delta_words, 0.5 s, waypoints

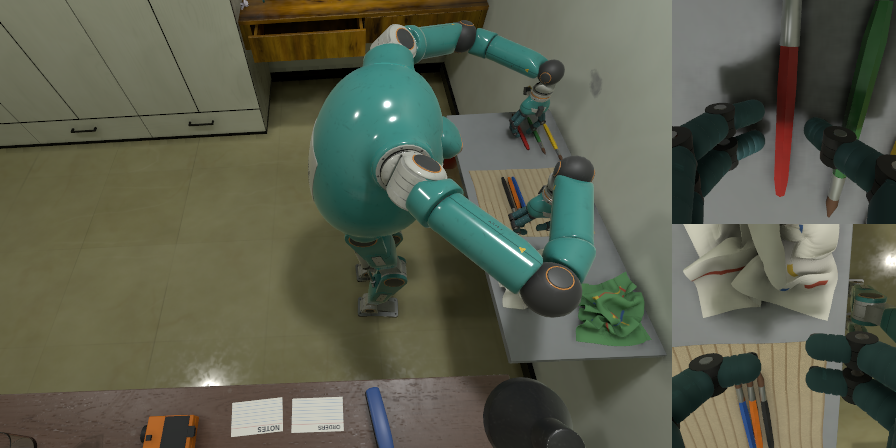R 470 879 516, -1 100 0, -100 -1 -1, 26, tips 0 -23 129, 12 21 131, -12 21 130. L 613 988 983, 1 100 -2, 100 -1 7, 26, tips 0 22 145, 12 -21 147, -12 -21 146. Base. Camera 1840, -4 85 53, 100 5 0

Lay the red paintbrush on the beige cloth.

R right 1 tipaway 0 open 1t500500499i500500500m500500500 L down 7 close 1t500500500i500500500m500500500 B500500500
